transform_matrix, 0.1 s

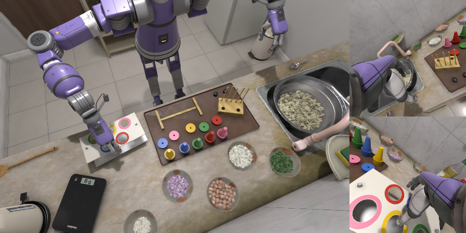R 478 -380 108, 1 1 -100, 99 16 1, 89, tips 15 -5 124, 24 99 125, 6 99 125, -10 40 65. L 333 401 267, 0 0 -100, -100 -7 0, 60, tips 15 -9 124, 24 -85 126, 6 -85 125, -10 -40 66. Base. Camera 806 -199 855, -42 13 -90, 34 94 -2
right matrix: -0.164 0.986 0.010 0.478 0.986 0.164 0.009 -0.380 0.008 0.012 -1.000 0.108; gripper: 0.089; thumb: 0.015 -0.005 0.124; index: 0.024 0.099 0.125; middle: 0.006 0.099 0.125; ring: -0.010 0.040 0.065
left matrix: 0.069 -0.998 -0.002 0.333 -0.998 -0.069 0.000 0.401 -0.001 0.002 -1.000 0.267; gripper: 0.060; thumb: 0.015 -0.009 0.124; index: 0.024 -0.085 0.126; middle: 0.006 -0.085 0.125; ring: -0.010 -0.040 0.066
base: 0.000 0.000 0.000

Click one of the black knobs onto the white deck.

right matrix: -0.165 0.986 0.011 0.478 0.986 0.165 0.009 -0.380 0.007 0.012 -1.000 0.124
left matrix: 0.069 -0.998 -0.002 0.333 -0.998 -0.069 0.000 0.401 0.000 0.002 -1.000 0.267; index: 0.024 -0.084 0.126; middle: 0.007 -0.085 0.126
